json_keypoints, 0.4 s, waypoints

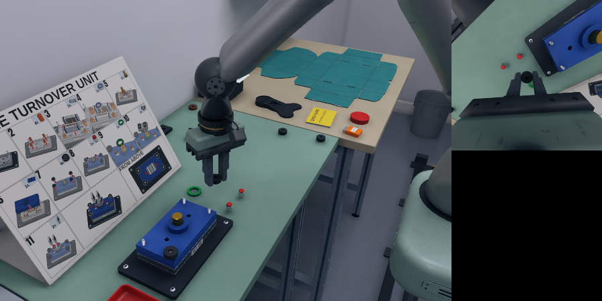R 508 193 941, 0 0 -100, 47 88 0, 24. Base. Camera 157 808 1467, 39 -74 -54, -88 -48 1
{"arm": {"points": [508.1, 193.1, 1061.2, 497.7, 173.7, 941.2, 518.3, 212.4, 941.2]}, "base": [0.0, 0.0, 0.000]}

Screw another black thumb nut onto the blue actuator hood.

{"arm": {"points": [531.4, 244.9, 1069.5, 533.1, 235.0, 949.6, 528.5, 254.4, 949.5]}, "base": [0.0, -0.2, 0.000]}
